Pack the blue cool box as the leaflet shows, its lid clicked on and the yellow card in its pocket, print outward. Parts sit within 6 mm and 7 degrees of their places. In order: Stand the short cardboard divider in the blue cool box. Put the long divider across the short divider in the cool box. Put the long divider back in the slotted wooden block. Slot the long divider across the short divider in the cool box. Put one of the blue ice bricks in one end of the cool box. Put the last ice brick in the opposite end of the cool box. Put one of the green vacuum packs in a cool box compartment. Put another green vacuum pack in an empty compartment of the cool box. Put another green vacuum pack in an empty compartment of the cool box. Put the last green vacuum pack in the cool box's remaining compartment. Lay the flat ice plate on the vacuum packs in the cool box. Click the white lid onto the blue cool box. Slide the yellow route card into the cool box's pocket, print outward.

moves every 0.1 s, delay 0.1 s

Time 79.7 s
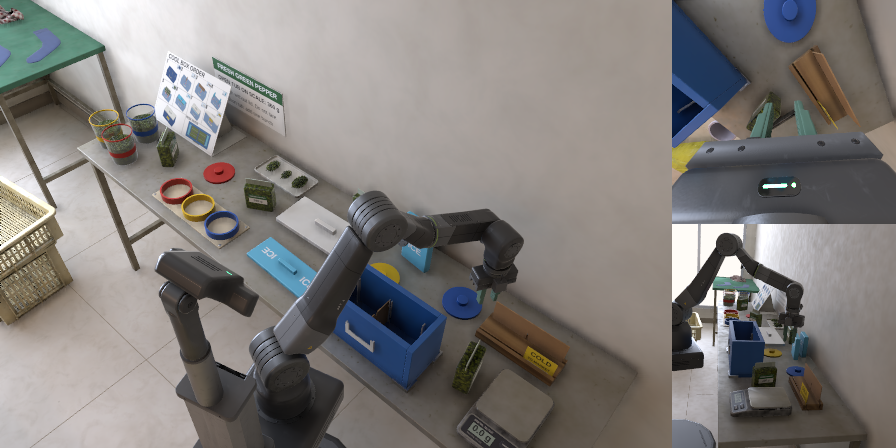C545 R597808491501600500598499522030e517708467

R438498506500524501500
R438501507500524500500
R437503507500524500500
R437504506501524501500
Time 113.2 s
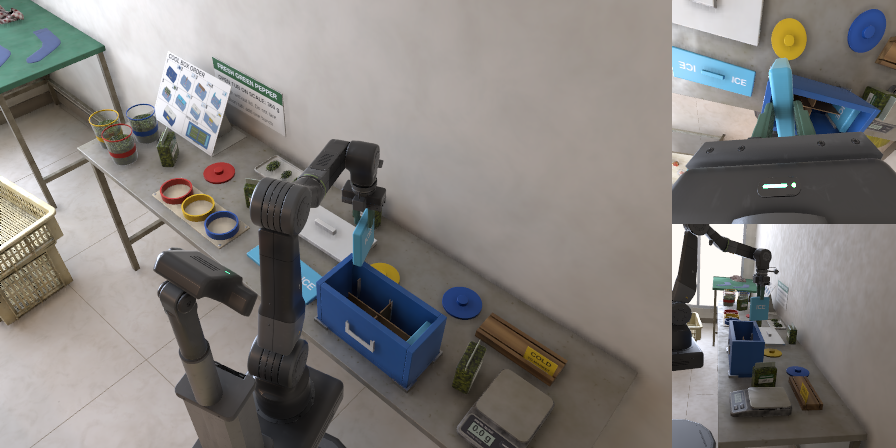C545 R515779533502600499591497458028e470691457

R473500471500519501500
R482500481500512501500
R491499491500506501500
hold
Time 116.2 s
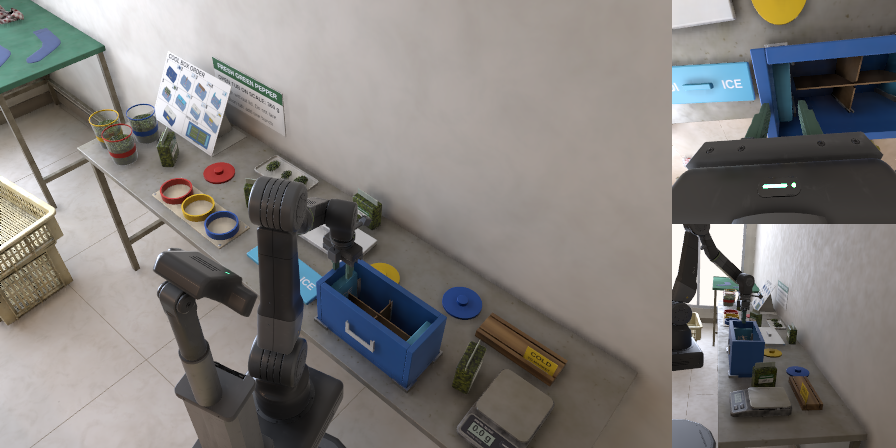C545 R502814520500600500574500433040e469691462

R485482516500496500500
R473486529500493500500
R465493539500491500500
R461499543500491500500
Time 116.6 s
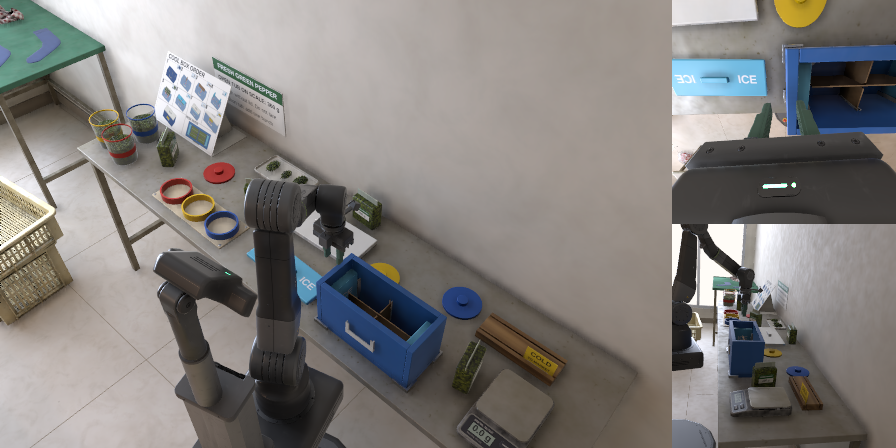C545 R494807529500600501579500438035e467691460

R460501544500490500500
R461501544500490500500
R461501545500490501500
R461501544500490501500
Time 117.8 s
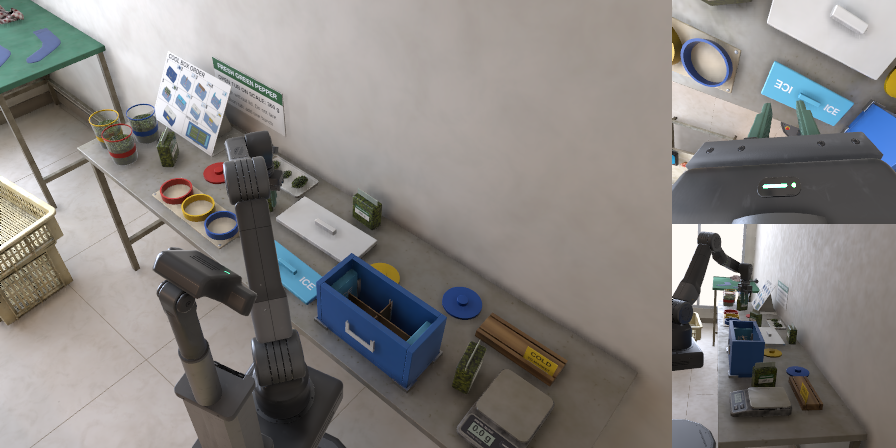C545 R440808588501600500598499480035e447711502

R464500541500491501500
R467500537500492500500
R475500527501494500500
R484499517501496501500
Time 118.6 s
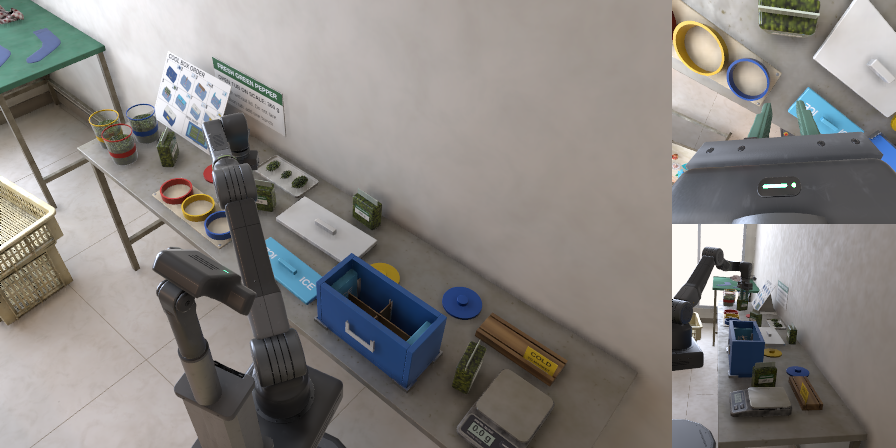C545 R421809609500600500600500496035e435731519

hold
hold
R502498499
R502498498
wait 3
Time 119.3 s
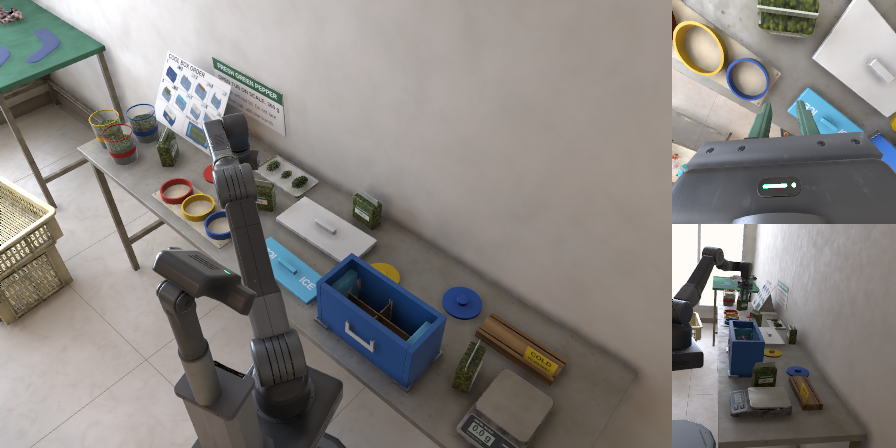C545 R421809609500600500600500496035e435730519

B500502500
B502507500
R500499499 B505514500
B508521500
B511528500
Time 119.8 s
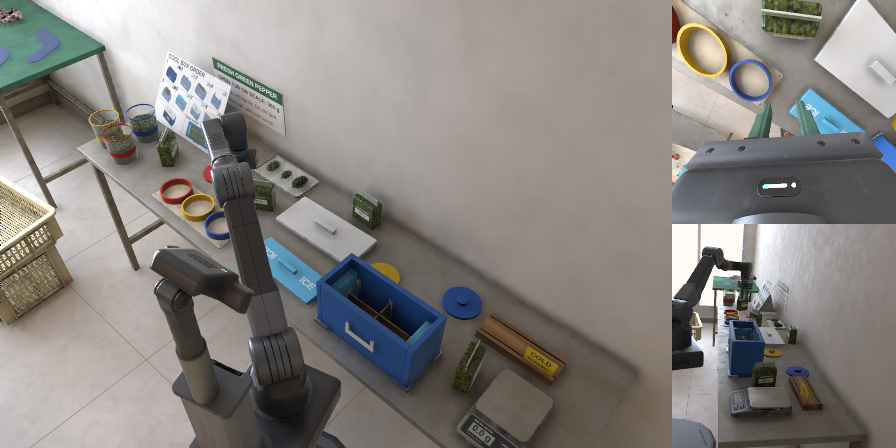C545 R419808611500600500600500496035e433731521

B513535500
B515541500
B517546500
B518551501
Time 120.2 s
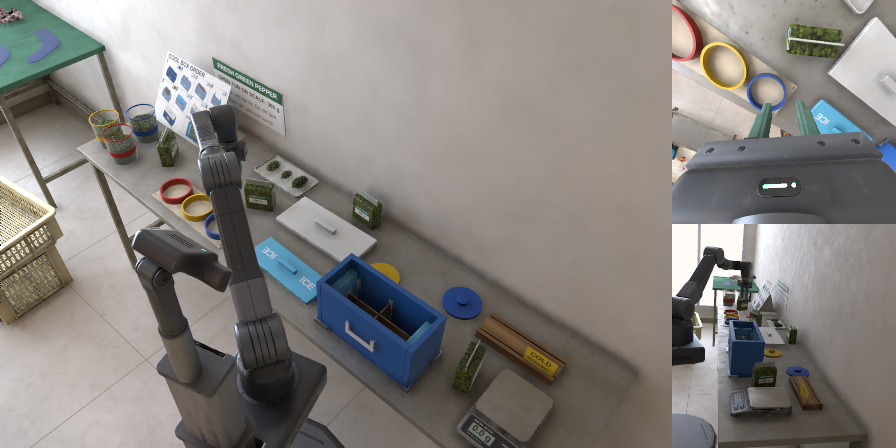C545 R408809623500600500600500496035e422731533

B520555501
B522559500
B523562500
B523564500
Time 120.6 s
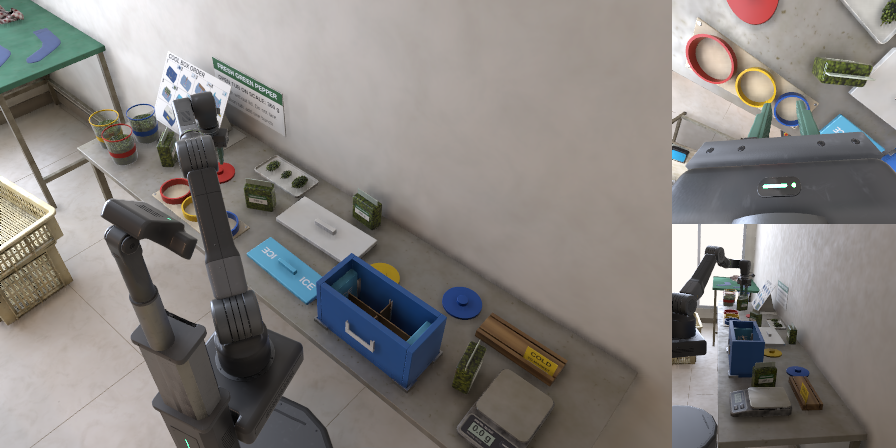C545 R390809641500600500600500496035e404731552

B524565501
B524565501
B524565500
B524564500
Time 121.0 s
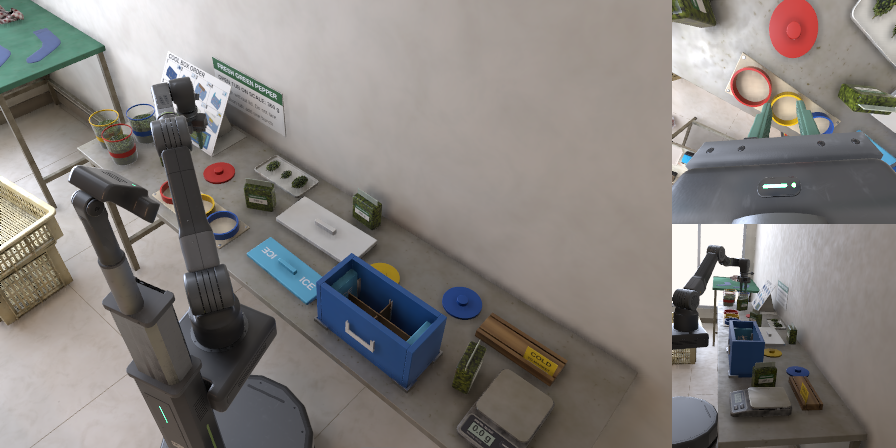C545 R368809663500600500600500496035e382731574

B523562500
B522560500
B520556500
B519552501
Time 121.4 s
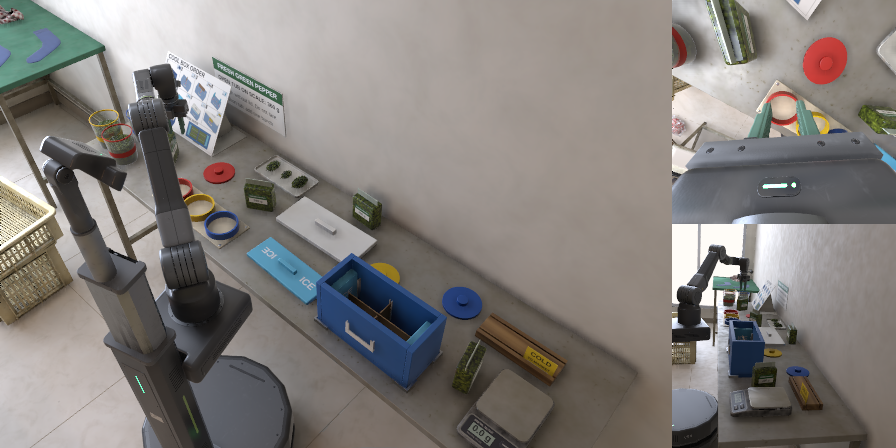C545 R348809685500600500600500496035e362730595

B517547501
B515541500
B513535500
B511529500
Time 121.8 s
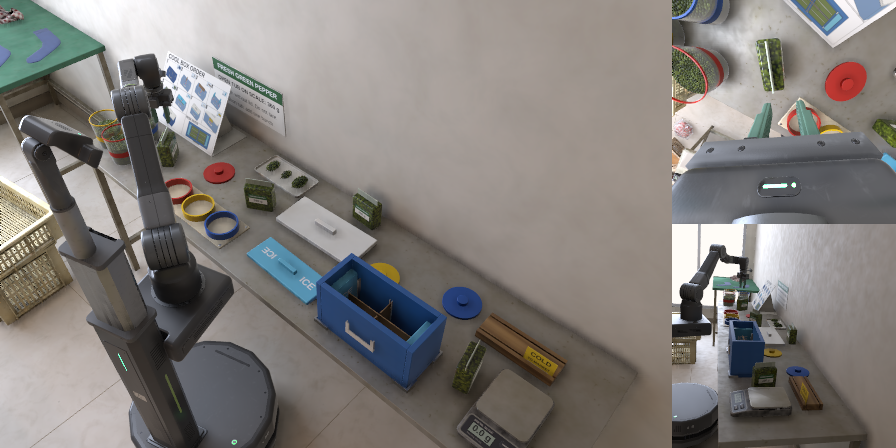C545 R331809701500600500600500496035e346730611

B508522500
B505515500
B503508500
hold
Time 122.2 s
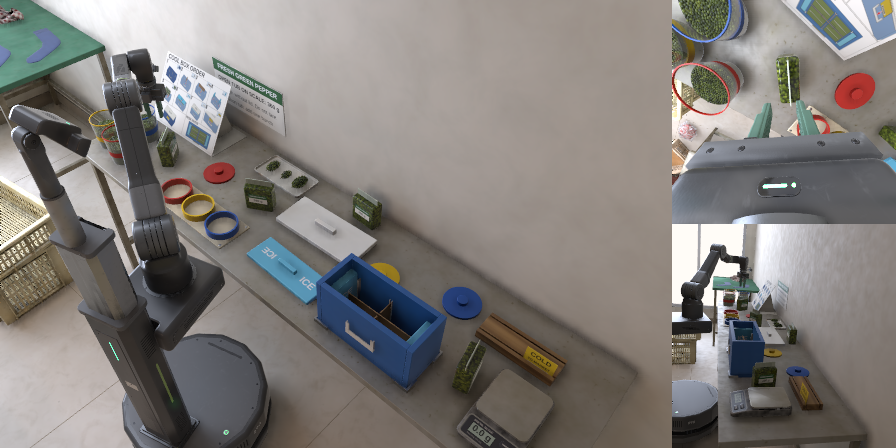C545 R324809709500600500600500496035e338730619

hold
hold
hold
hold
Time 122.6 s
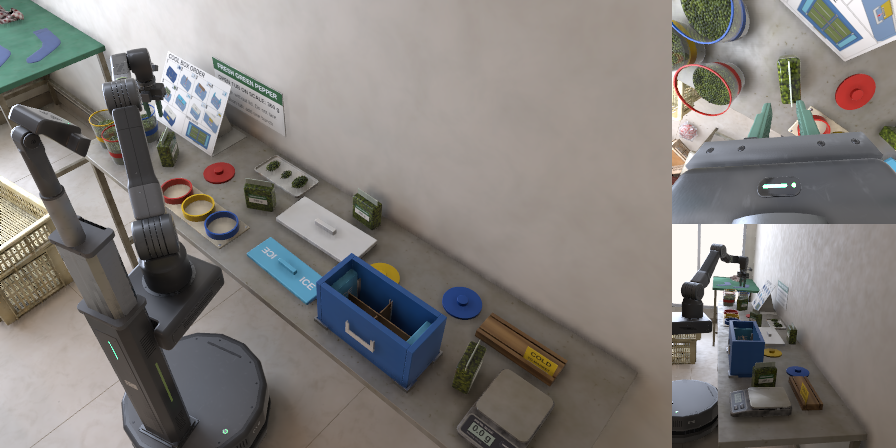C545 R324808709500600500600500496035e338730619

hold
hold
R502506499
R504515499
R506525499
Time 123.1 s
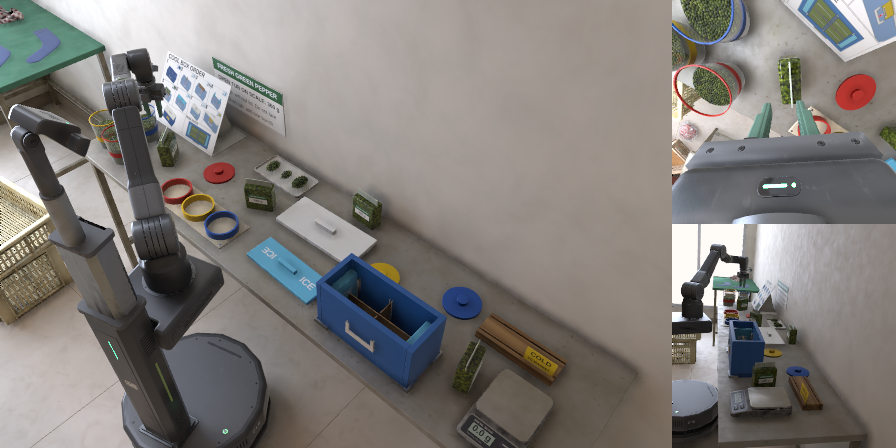C545 R324810709500600500600500496035e338731620

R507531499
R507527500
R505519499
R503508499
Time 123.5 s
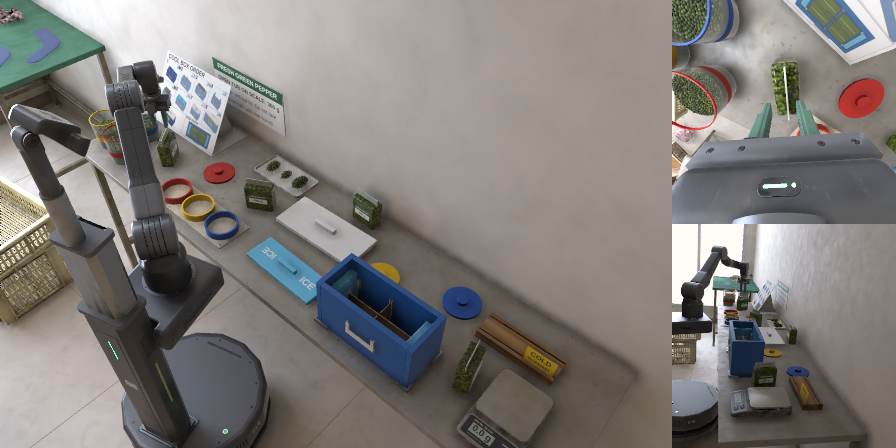C545 R326822710500600500600500496035e338734622

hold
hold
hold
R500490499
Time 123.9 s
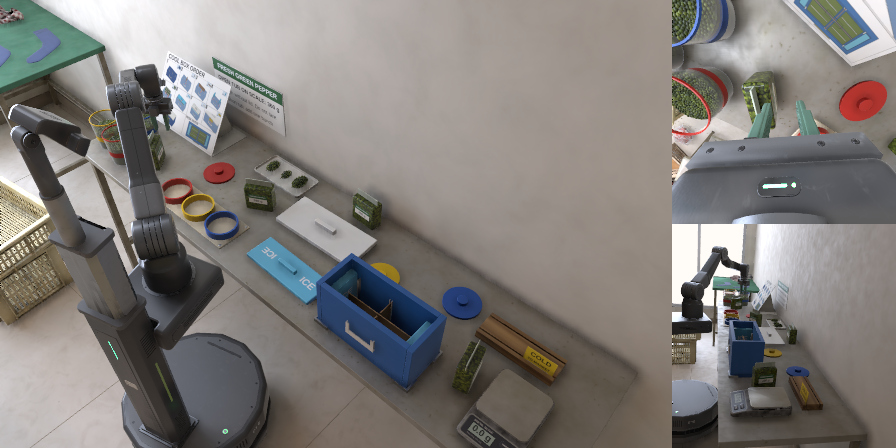C545 R327824710500600500600500496035e338735623

R498481498
R489474493
R479474489500499500500
R472494487500498500500
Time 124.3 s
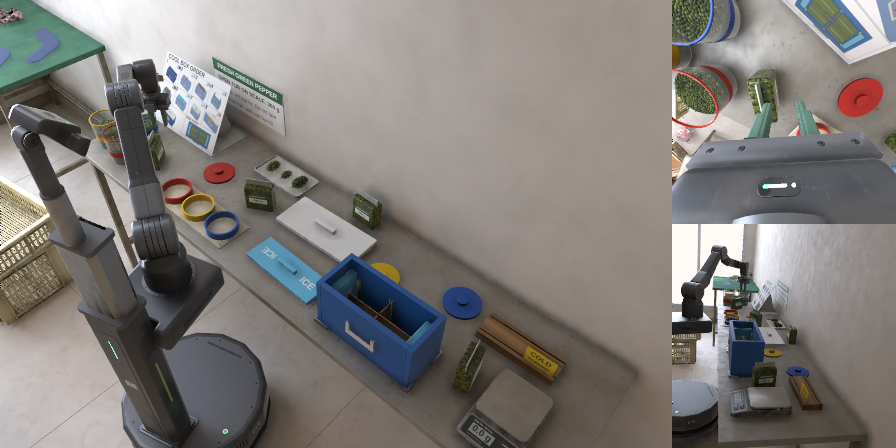C545 R325818709500600500600500496035e338732621

R472518487500498500500
R482526491
R495520496
R501510498
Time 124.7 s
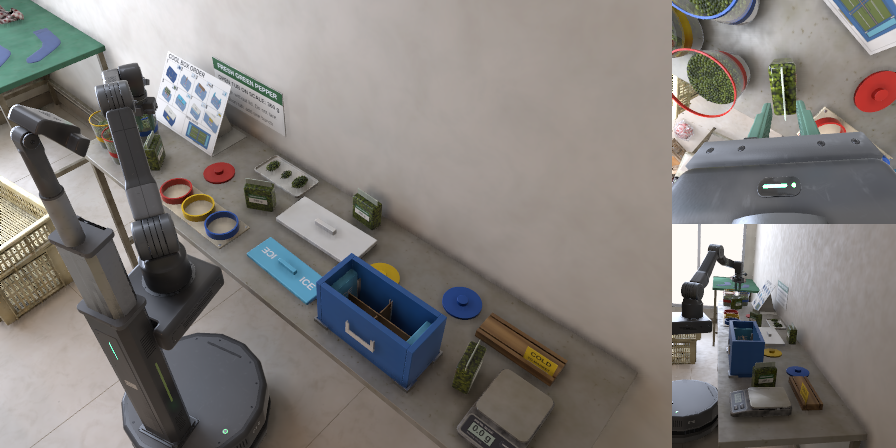C545 R314822704500600500600500498035e332732619

hold
hold
R500504499
R500510500501501500500
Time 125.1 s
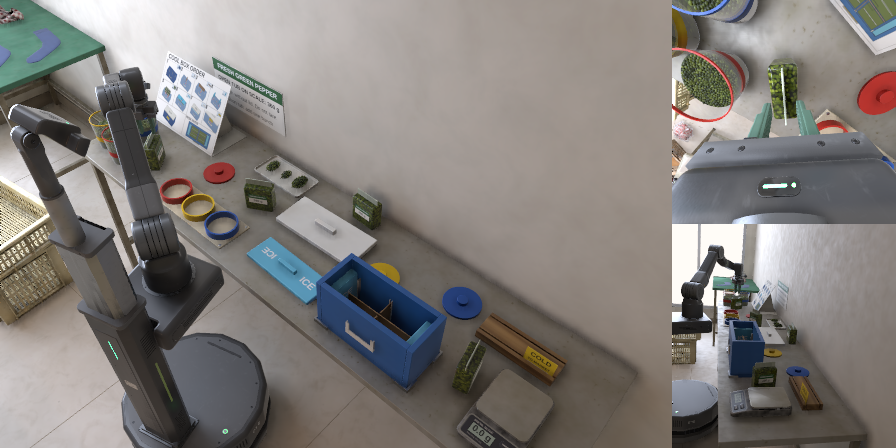C545 R314824704500600500600500498035e332733619

R501514500
R501515499500501500500
R501514498
R500511499500500500465
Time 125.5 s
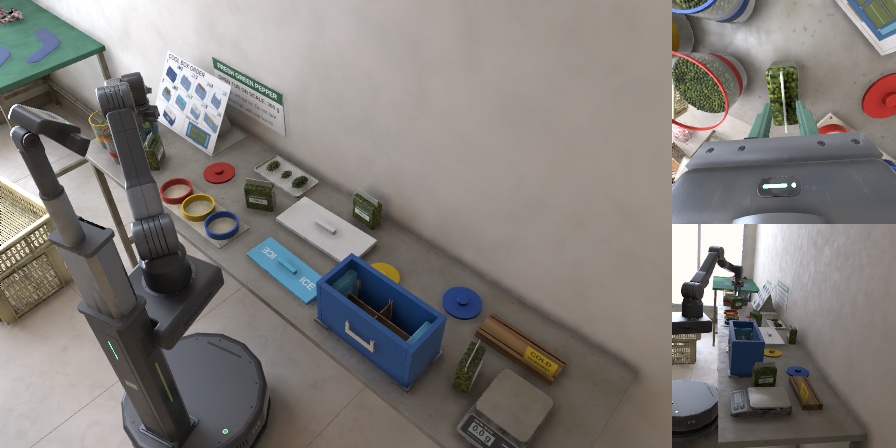C545 R314830704500600500600500497035e332735621

R500506499
R500502499
R501500498
hold
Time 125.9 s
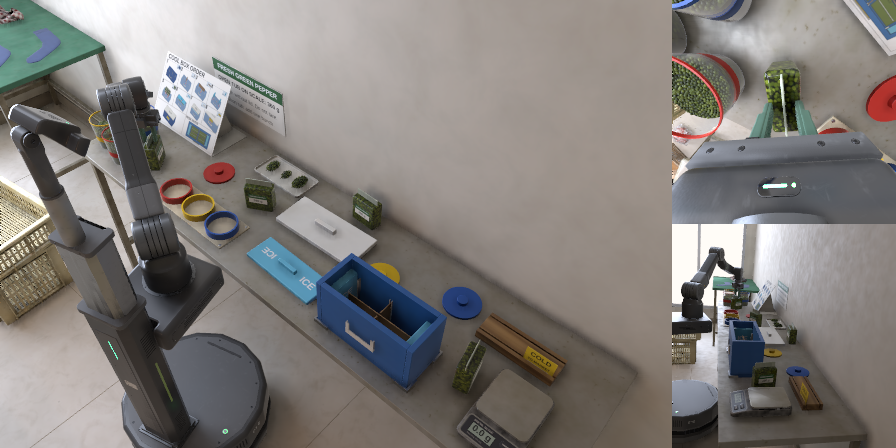C545 R314834704500600500600500497020e331737622

R500499499
hold
hold
R500488499
R500475499
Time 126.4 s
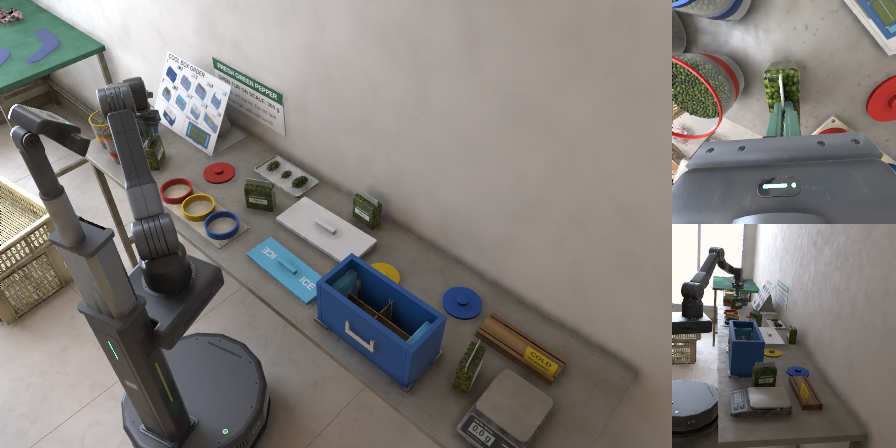C545 R314834704500600500600500497003e331737622

R501456499
R501442498
R501434498
R503434496
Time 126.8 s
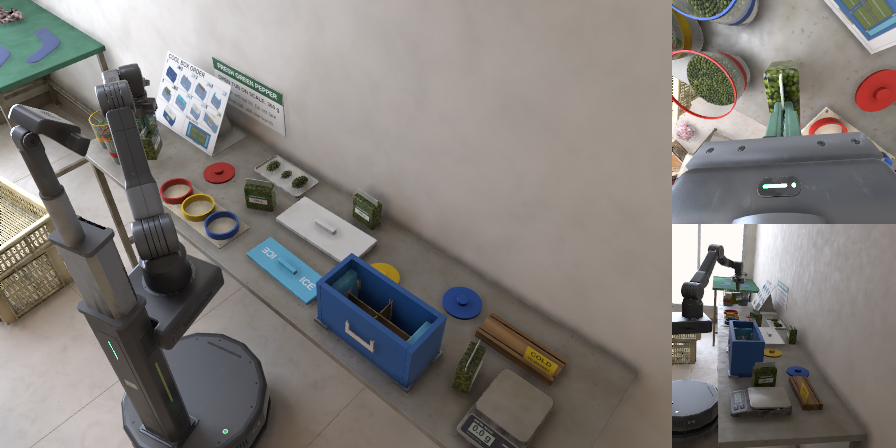C545 R314817704500600500600500497003e333730618

R509436490501499500500
R517440482501498500500
R527450471500497500500
R535462462500496500500
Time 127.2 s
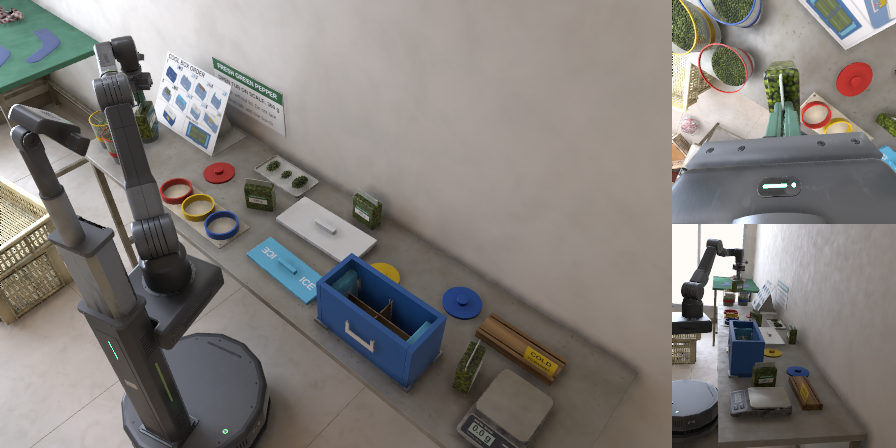C545 R318790700500600501600500499003e337720609

R541477456500495500500
R544489453500494500500
R545496452500494500500
R545498451500495500500
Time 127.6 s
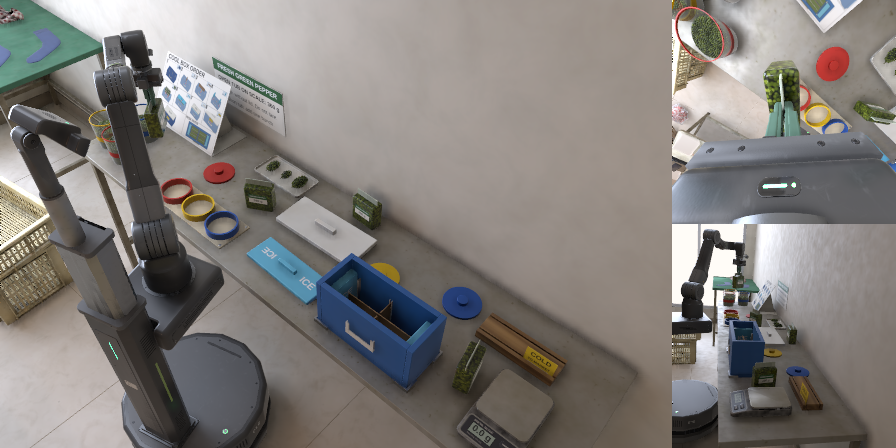C545 R336779683500600501600500506003e349704591

R545499451499495499500
R545499451499494499500
R545499452500494500500
R545499451500494500500
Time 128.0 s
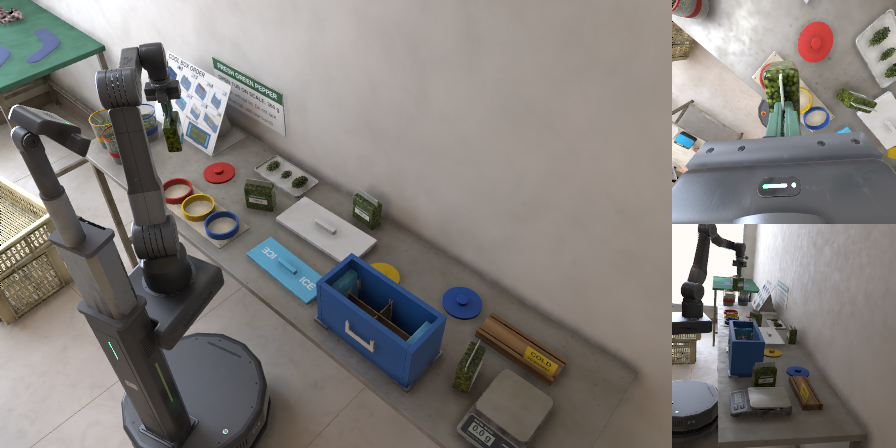C545 R356780662500600500599500515003e359694572

R545499451500494500500
R545499452499495500500
R546499453499495499500
R546500453500494499500
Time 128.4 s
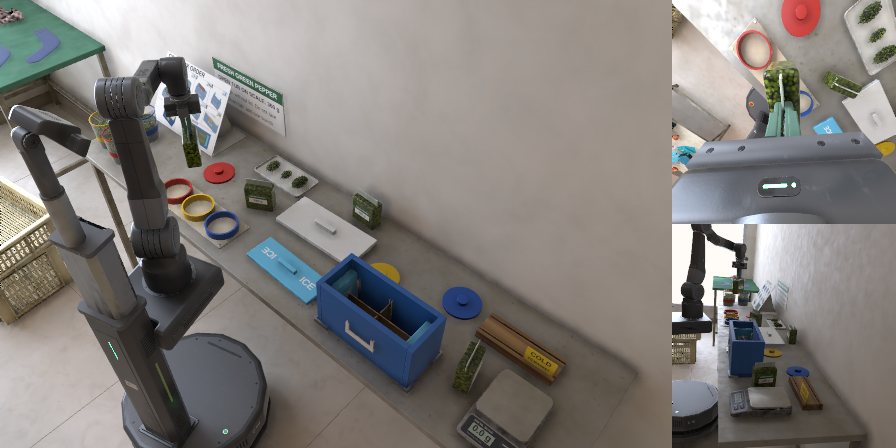C545 R376780641499600501597501523003e365690554

R545500452500494500500
R545499452500495500500
R545499453500495499500
R545499453499494499500
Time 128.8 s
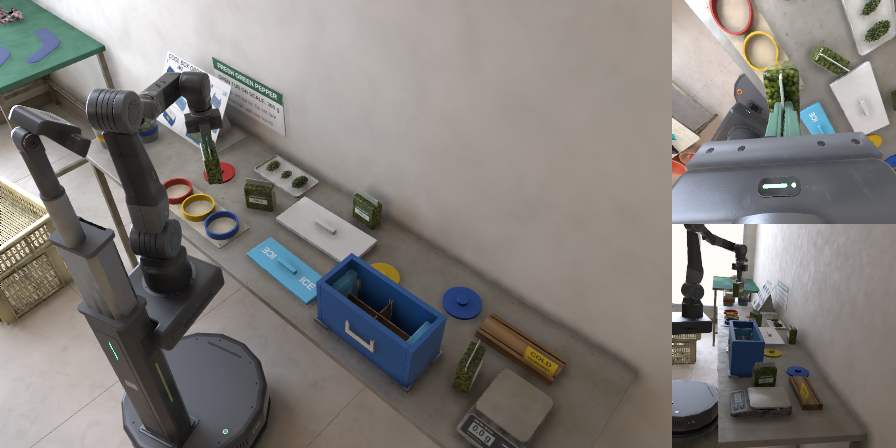C545 R396780620499600501595500532003e366689538

R545499453499494499500
R546500453500494500500
R546500453500494500500
R546500453499495499500
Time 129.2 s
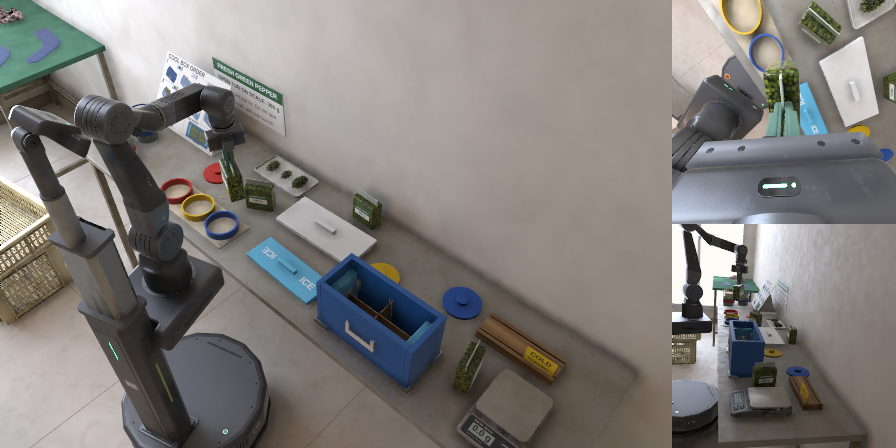C545 R416781599499600501591500540003e362689531

R546499453499495499500
R546499453499494499500
R546500453499494499500
R547499453499494500500
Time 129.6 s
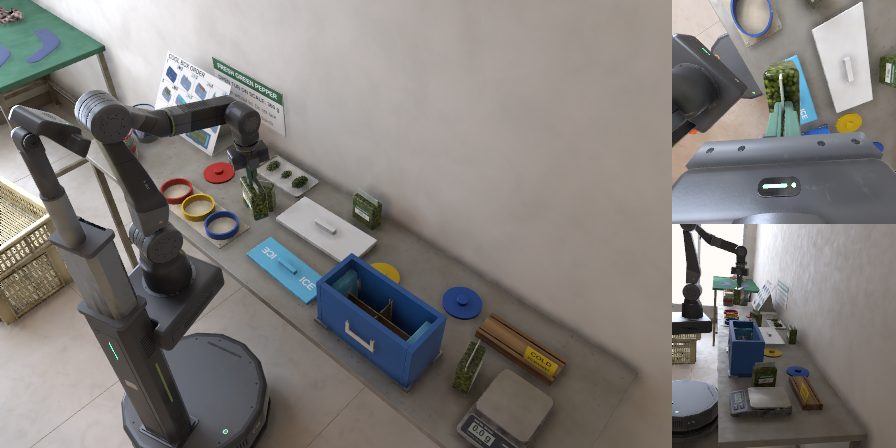C545 R436781578500600501588500548003e361689535

R547499453500494500500
R547500453500495499500
R546500452499495499500
R547499452499494500500
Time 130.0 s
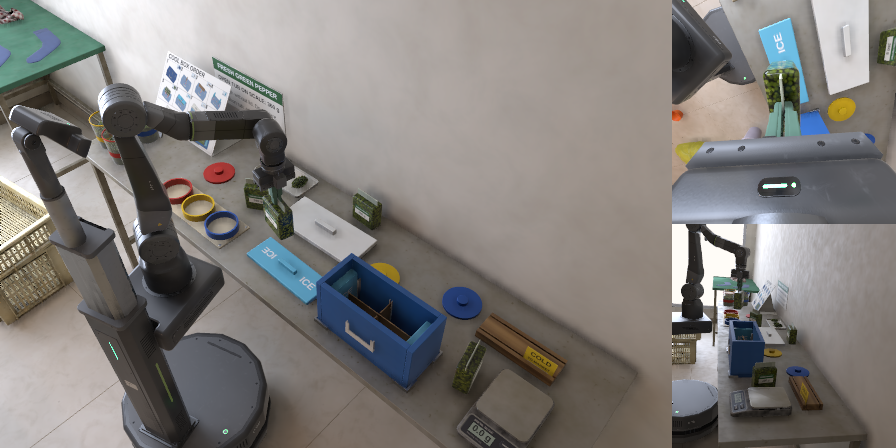C545 R456782557500600501583500555003e372689541

R547499453499494500500
R547500453499494499500
R546500452500494499500
R546500452500495500500
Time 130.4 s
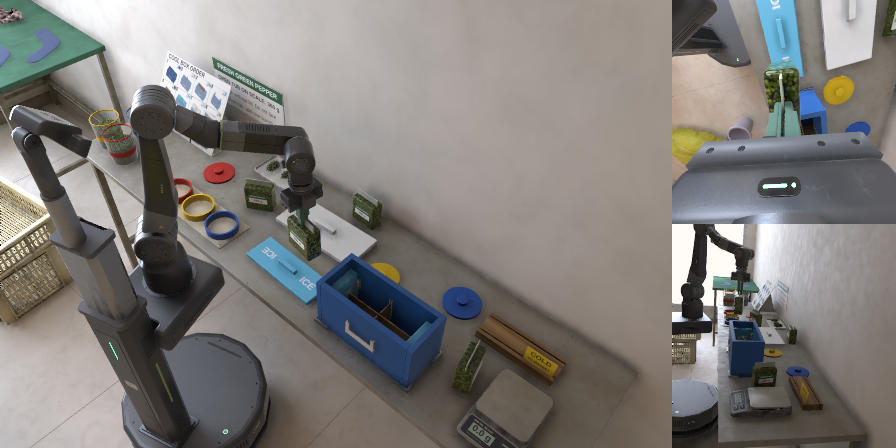C545 R477782537499600500578500563003e390691542

R546500452499495500500
R545500453499494499500
R543499455500494499500
R540499458500495499500
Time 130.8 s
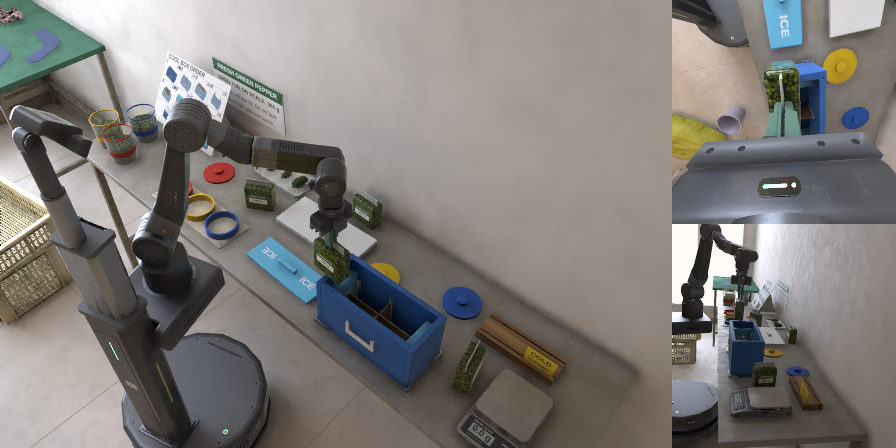C545 R497783516499600500572500569003e410698537

R531500467499496500500
R521500478
R510499490500499499500
hold
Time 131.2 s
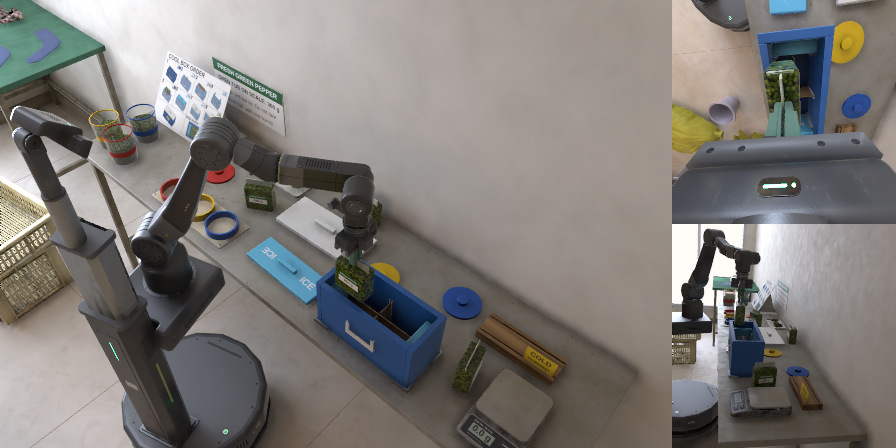C545 R511783501499600500568501573003e425707530

hold
hold
hold
hold
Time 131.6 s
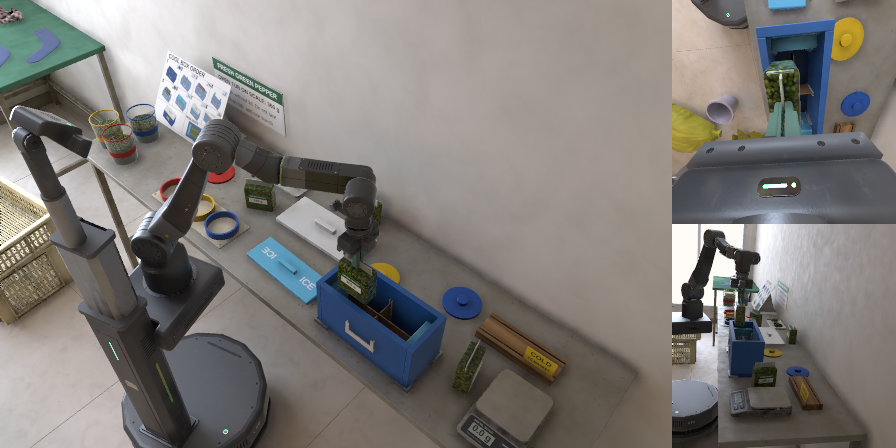C545 R512783501500600500567500574003e425707530

R499498501
R498498502
hold
hold
hold
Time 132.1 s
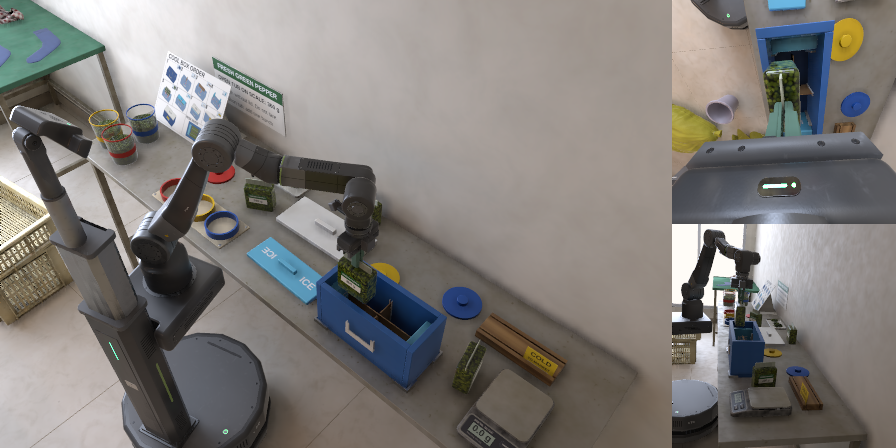C545 R512783501500600500567500574003e425707530

R499508502
R499519502499500500500
R499529502
R498535501
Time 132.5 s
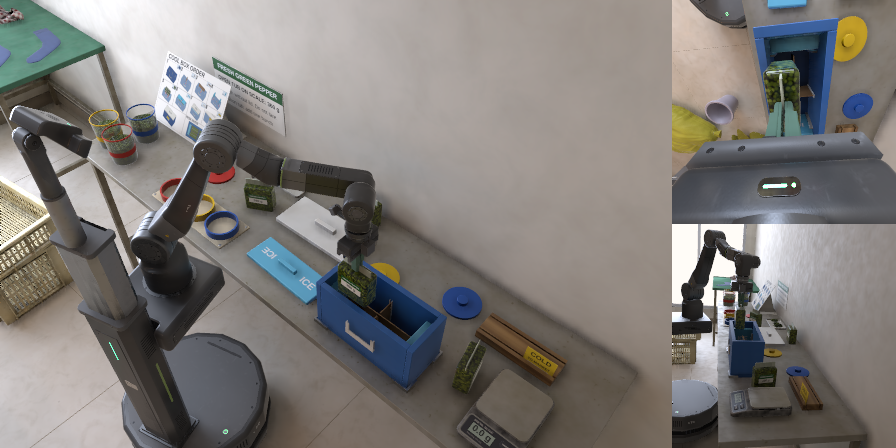C545 R512789501500600500568500574003e426707530

R498534500
R499530500
R499528501
R499528501
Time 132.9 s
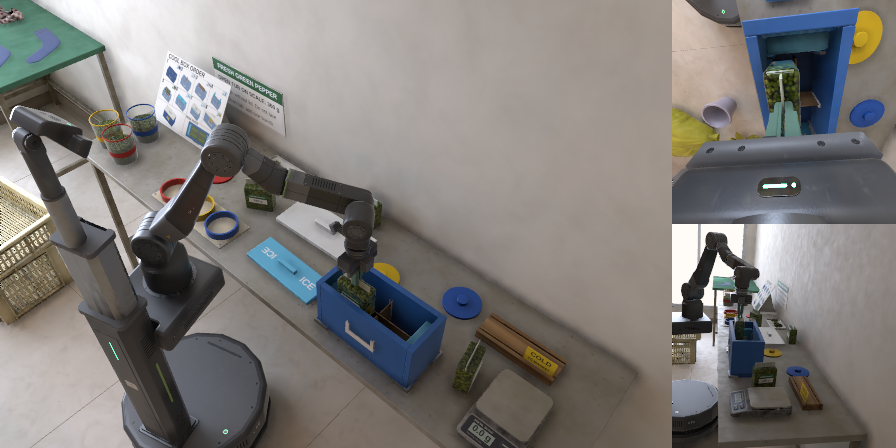C545 R512805501500600500567500574003e430710530

R499533500
R499537500
R498534501
R498528501
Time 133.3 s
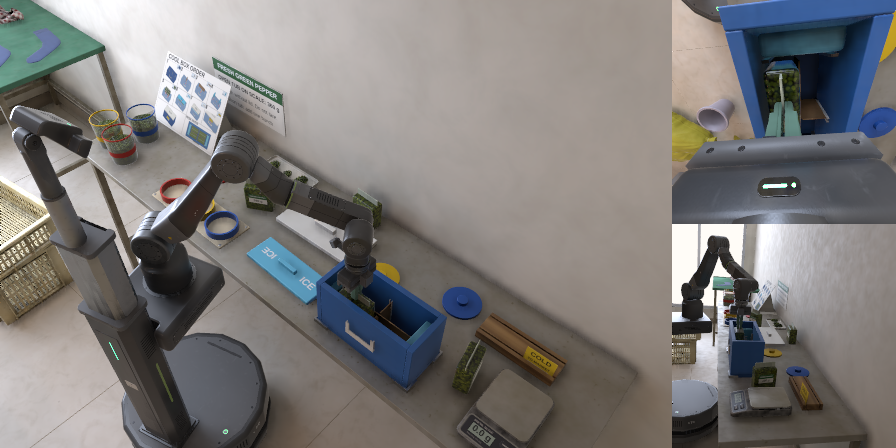C545 R512821501500600500567500574003e435714529

R499520500
R499513500500500500515
R499506500
hold
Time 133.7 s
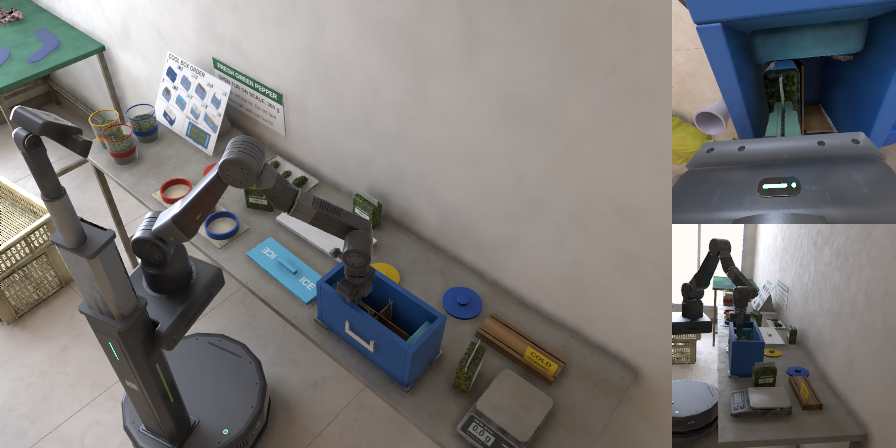C545 R511830502500600500567500574003e439718528

hold
hold
hold
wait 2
R499490501
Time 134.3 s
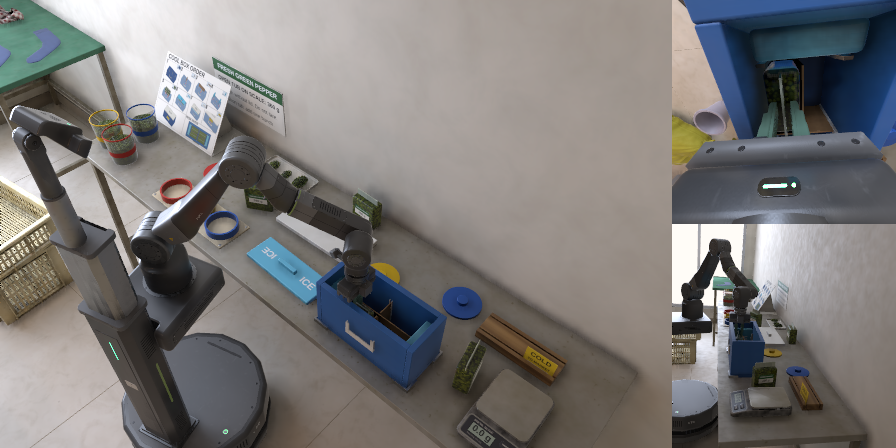C545 R512829501500600500567500574018e440718528

R499479502
R500465509
R501458519500501500517
R503467536
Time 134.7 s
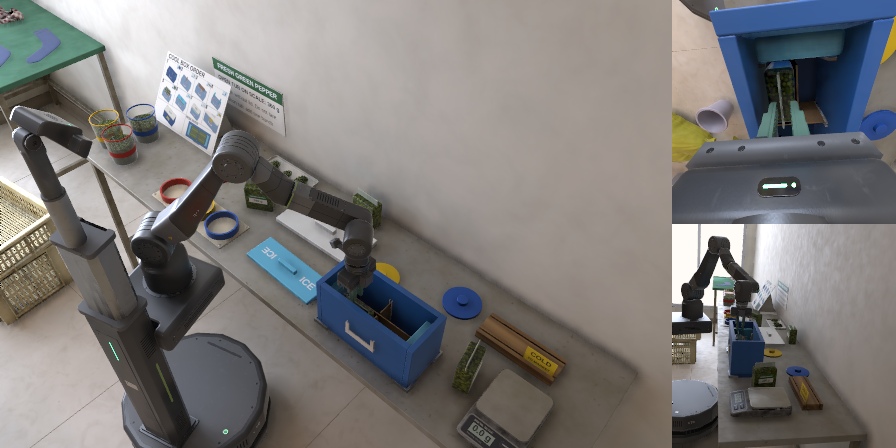C545 R512818504500600500568500574018e436715530

R505483552
R507493560501501499500
R507497561
R506498560501501500500
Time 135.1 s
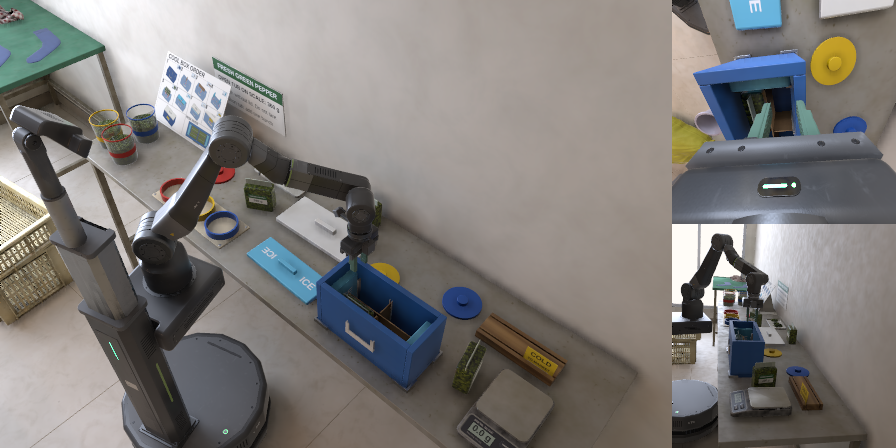C545 R514811527501600500569499573035e432711539

R506499561501501500500
R506499561501501499500
R505498560
R505497560501501500500
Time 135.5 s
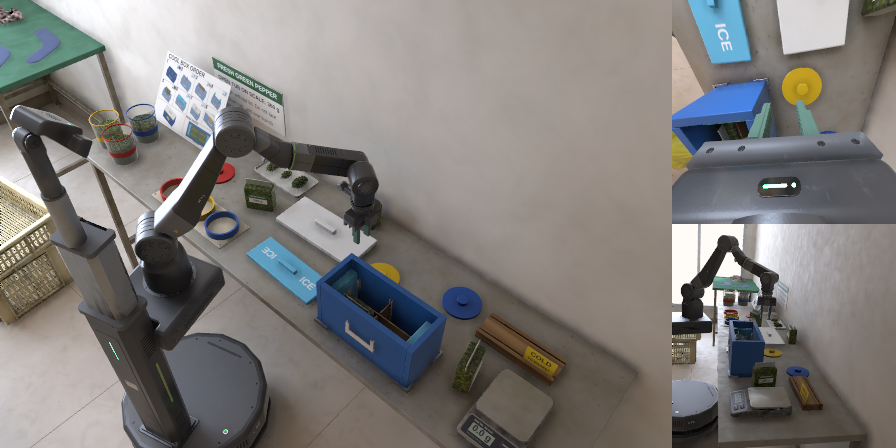C545 R517811554501600501570499572035e432712551

R506498560501502500500
R507499560
R506498560501501499500
R506498560
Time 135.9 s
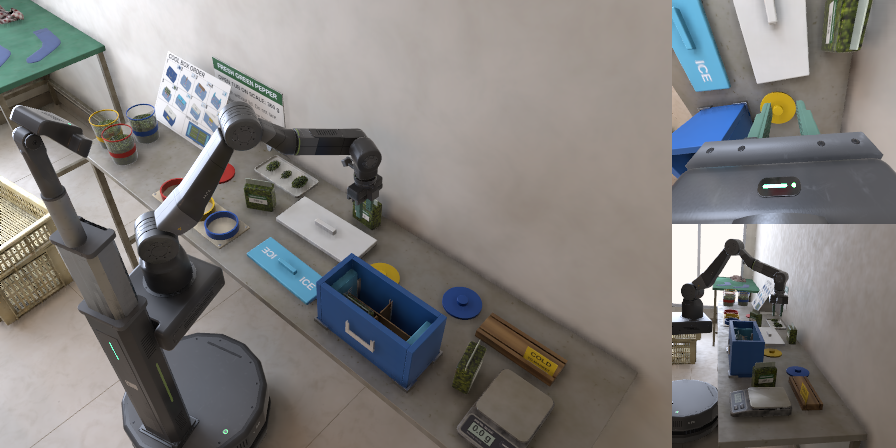C545 R520810581501600501571498570035e434716564

R505498560501501499500
R506500560
R505504557501501500500
R504518546
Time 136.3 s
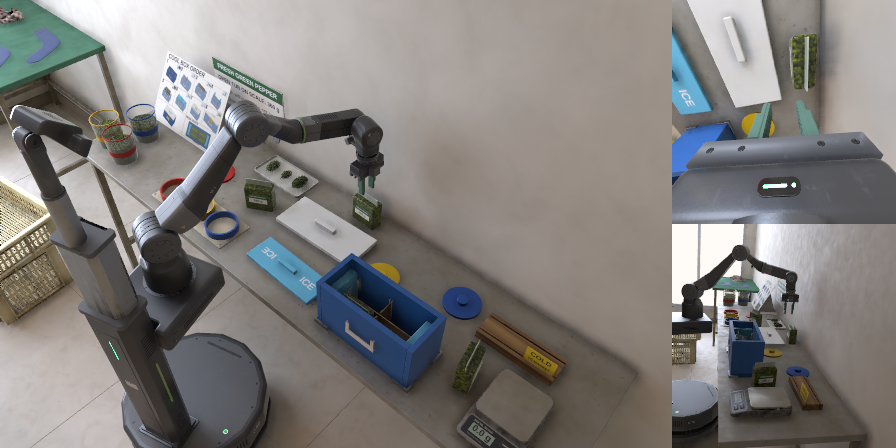C545 R522810608502600502572497569035e436724577

R503531533
R501531517
R499523506
R499511500
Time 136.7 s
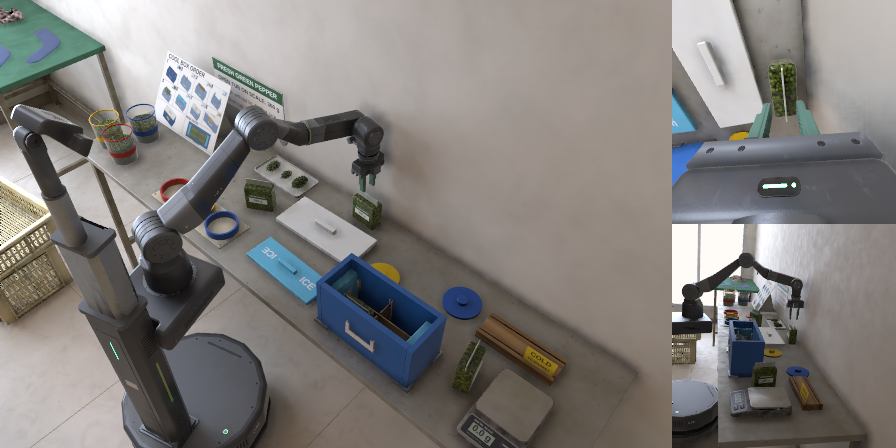C545 R524823621502600502572497569035e440734586

hold
R499499499
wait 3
R498498499
R498498498
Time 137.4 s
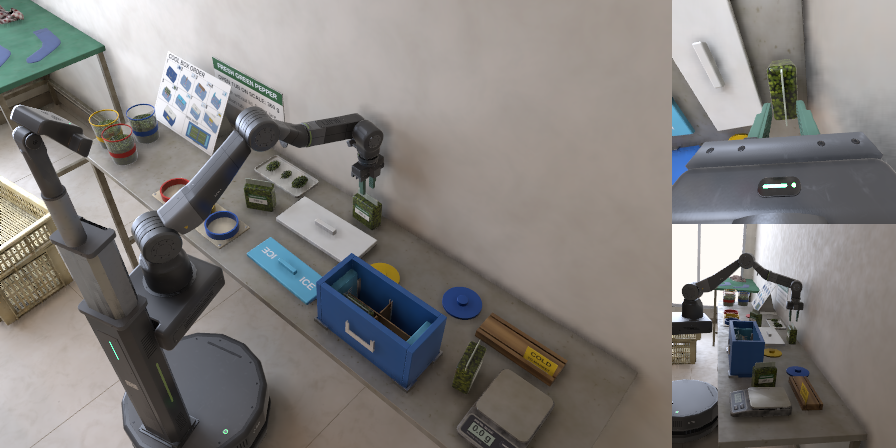C545 R524825621502600502572497569035e441735587

hold
hold
hold
R498504499500501499500
R499510499
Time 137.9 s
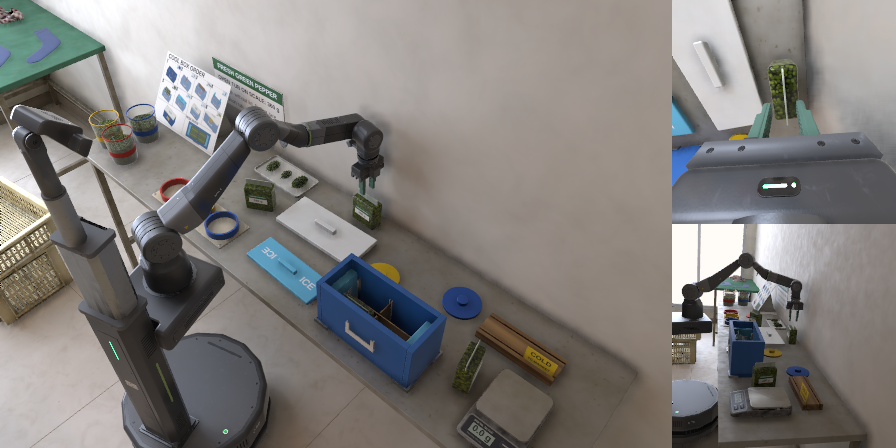C545 R524825620502600502573497569035e441735586

R499514499
R499515499
R499513499
R499510499500500500465
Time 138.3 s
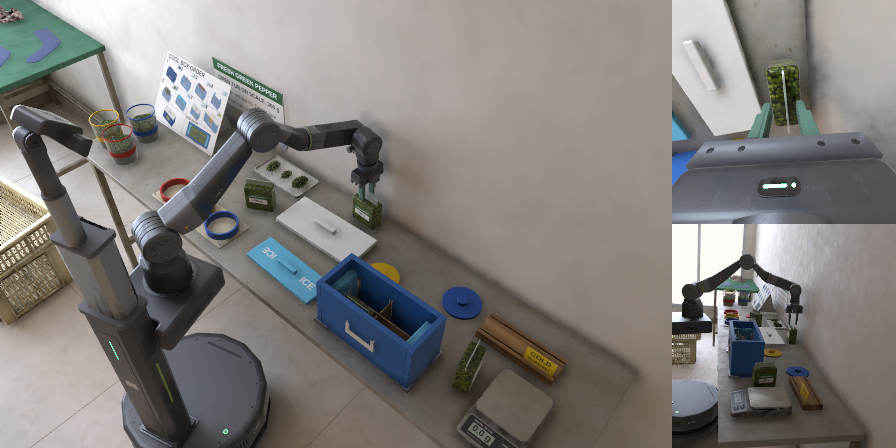C545 R524831620503600502573497568035e442737587

R498507500
R498503500
hold
R499499499
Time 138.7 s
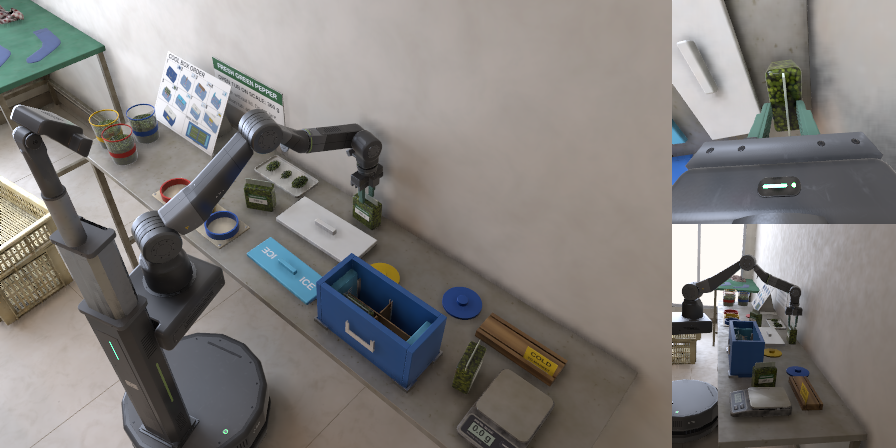C545 R524834620502600502573497568031e443738588

hold
hold
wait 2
R499489500
R499476500
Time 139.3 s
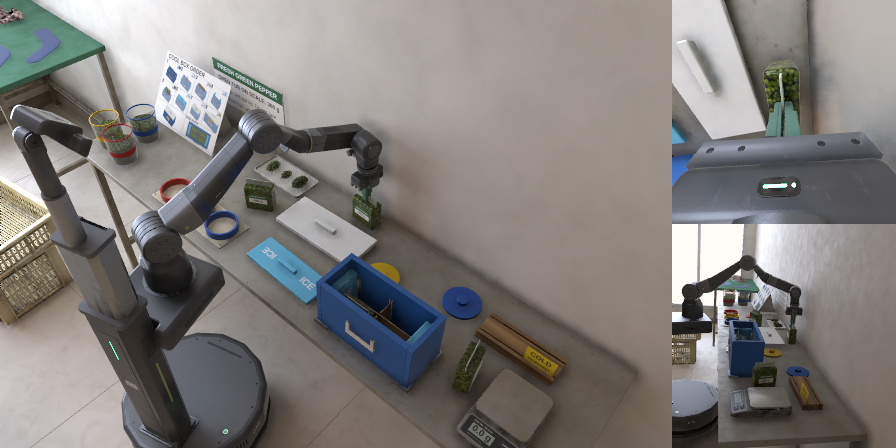C545 R524834620502600502573497568003e443738588

R499457500
R498442499
R499435498
R499434496
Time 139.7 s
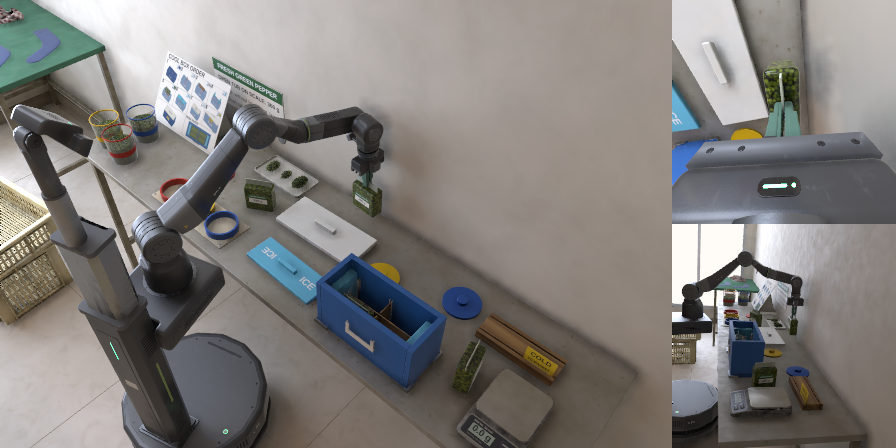C545 R524814620502600502573497568003e439733585

R499436488
R498440478
R498451463500499500500
R497463450
